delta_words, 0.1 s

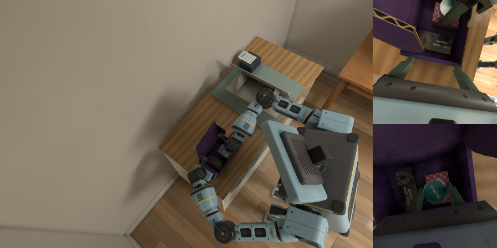R 5 1506 529, -27 94 19, 57 -1 82, 55. L -97 1484 400, 27 88 38, 81 0 -58, 100. Base. Camera 1562, -14 89 43, 99 16 0

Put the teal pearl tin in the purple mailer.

R left 3 down 23 away 2 open 10 L down 9 tipnear 1 tipleft 1 B500500500
